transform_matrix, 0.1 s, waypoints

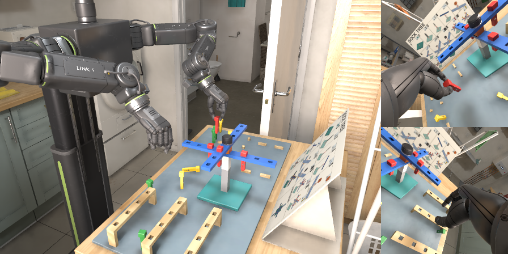R 462 -220 1084, -2 -1 -100, 100 -4 -2, 16, tips 13 20 104, 13 60 106, 5 36 63, -9 34 56, -18 33 50. L 492 118 1045, 0 0 -100, -100 1 0, 5, tips 13 -26 104, 13 -50 105, 6 -37 53, -8 -35 49, -18 -34 44. Base. Camera 860 -811 1476, -41 80 -43, 89 45 -2
right matrix: 0.044 0.999 -0.024 0.462 0.999 -0.044 -0.005 -0.220 -0.006 -0.024 -1.000 1.084; gripper: 0.016; thumb: 0.013 0.020 0.104; index: 0.013 0.060 0.106; middle: 0.005 0.036 0.063; ring: -0.009 0.034 0.056; little: -0.018 0.033 0.050
left matrix: -0.011 -1.000 -0.004 0.492 -1.000 0.011 0.001 0.118 -0.001 0.004 -1.000 1.045; gripper: 0.005; thumb: 0.013 -0.026 0.104; index: 0.013 -0.050 0.105; middle: 0.006 -0.037 0.053; ring: -0.008 -0.035 0.049; little: -0.018 -0.034 0.044
base: 0.000 0.000 0.000

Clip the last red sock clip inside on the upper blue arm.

right matrix: 0.044 0.999 -0.025 0.461 0.999 -0.045 -0.006 -0.220 -0.008 -0.025 -1.000 1.084; thumb: 0.013 0.019 0.104; index: 0.013 0.059 0.106; ring: -0.009 0.033 0.056; little: -0.017 0.033 0.049
left matrix: -0.013 -1.000 0.001 0.518 -1.000 0.013 -0.002 0.090 0.002 -0.001 -1.000 1.071; gripper: 0.000; thumb: 0.014 -0.037 0.101; index: 0.015 -0.040 0.101; middle: 0.006 -0.038 0.053; ring: -0.008 -0.035 0.048
base: 0.000 0.000 -0.001
